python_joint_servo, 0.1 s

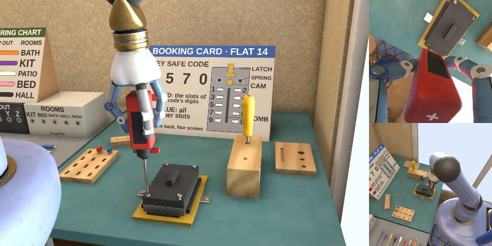R joints -33 34 -76 137 51 44 6, 321 -171 958, 3 -3 -100, 4 -100 3, 42, tips 0 -29 145, 29 16 146, -21 16 145. Torso joints 583. Base. Camera -249 -402 1197, 90 23 -36, 24 -97 -4
arm.servo_j([-0.569, 0.589, -1.331, 2.396, 0.896, 0.762, 0.108])
arm.gripper.move(0.042)
arm.move_thumb(0.000, -0.029, 0.145)
arm.move_index(0.029, 0.016, 0.146)
arm.move_middle(-0.021, 0.016, 0.145)
torso.move(0.583)
base.move(0.000, 0.000, 0.000)

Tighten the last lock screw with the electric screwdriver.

arm.servo_j([-0.567, 0.568, -1.325, 2.395, 0.873, 0.753, 0.057])
arm.gripper.move(0.028)
arm.move_thumb(0.000, -0.001, 0.131)
arm.move_index(-0.011, -0.005, 0.121)
arm.move_middle(0.010, -0.006, 0.123)
